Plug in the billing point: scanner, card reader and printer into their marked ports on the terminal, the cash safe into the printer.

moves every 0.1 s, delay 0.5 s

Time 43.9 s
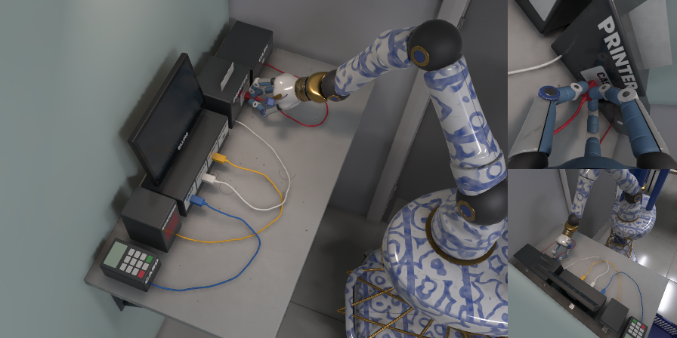C559 R497816494422555531508459591008t500484645i502501639m486510646e581714444

R502500499i500501500m513486491
Rt500511495i500501501
Rt500509496i502502502m510487493
R501500499t500510495i501501501m511487492
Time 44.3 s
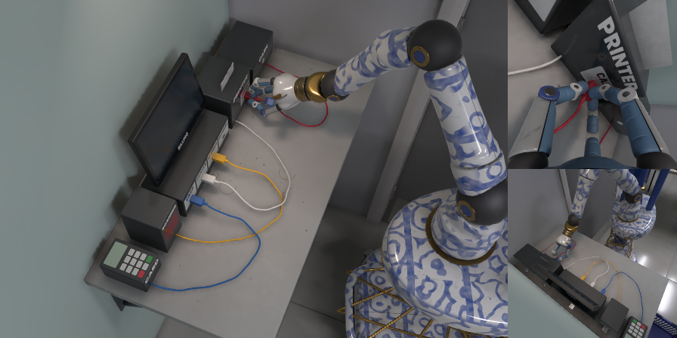C559 R497815494422555531508459591008t500484646i502501639m485509646e581714444

Ri500499499
Rt500508497i499499499m509491495
R500500500t500503499m503496499
Rt500499500i501501501m499500500
Rt500498500i502502501m499500500
R502500499t500498500i503502501m498500500
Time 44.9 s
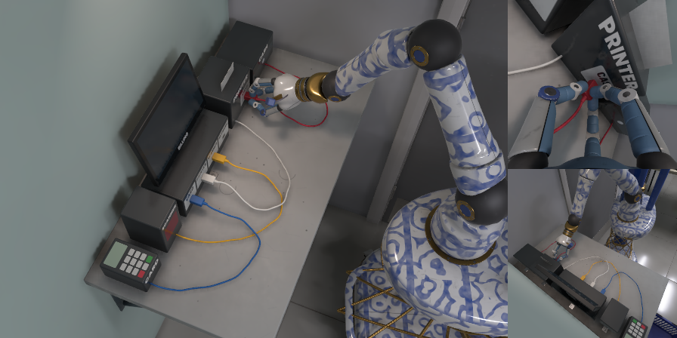C559 R497816494422554531508459591010t500484646i503503641m486510646e581714444

R506497497t500498500i503502501m498500500
R510493495t500494500i508505502m495502500
R514488494t500489500i516509504m489505499
R517483493i517509504m491504499
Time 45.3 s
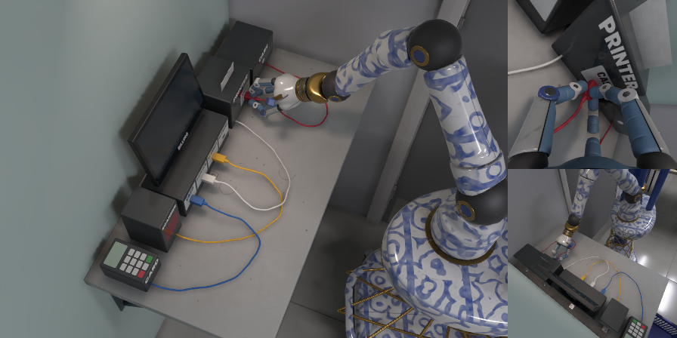C559 R497816494422554531508459591011t500483646i503502640m485511647e581714444

R519475493i514507503m494503500
R519468493i508504502
R517464493i505503501
R515463493500500500500
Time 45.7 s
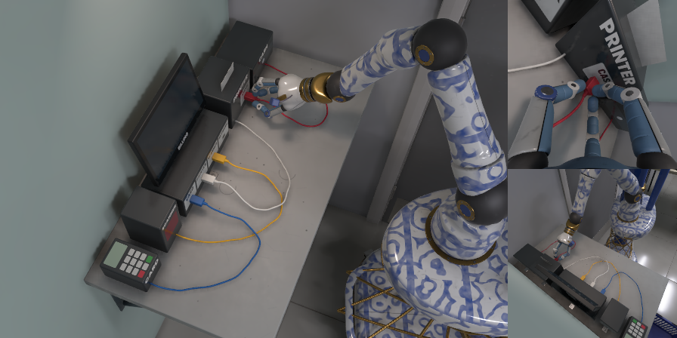C559 R500814492422554531508459591020t500478646i508506642m481512647e583712443

R513466494
R510471496i501500501
R507478497
R505483498
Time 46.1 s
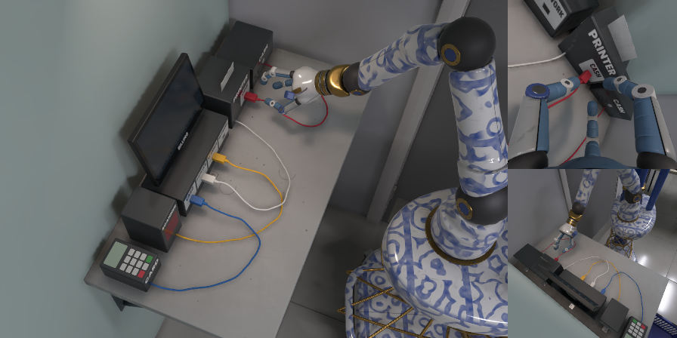C559 R509802489422554531508459591043t500470646i524514646m474515646e591704436

R502490499
hold
hold
hold
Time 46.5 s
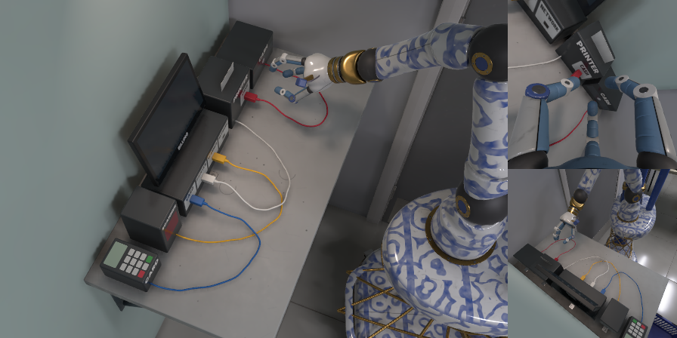C559 R514788487422554532508459591045t500470646i526515646m474516647e601697424

hold
hold
hold
hold
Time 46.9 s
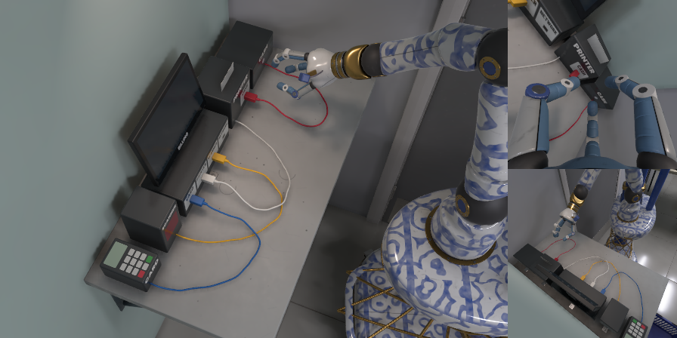C559 R515784487422554531508459591045t500470646i526515647m474516647e603695421

hold
hold
hold
hold
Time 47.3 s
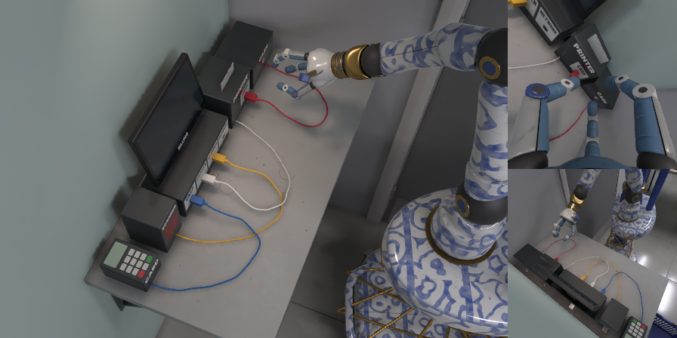C559 R515784487422554531508459591045t500470646i526515647m474516647e603696421

hold
hold
hold
hold
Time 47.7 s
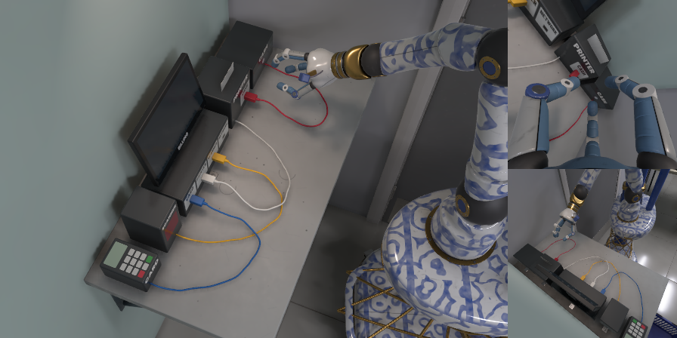C559 R515784487422554531508459591045t500470646i526515647m474516647e603696421

done
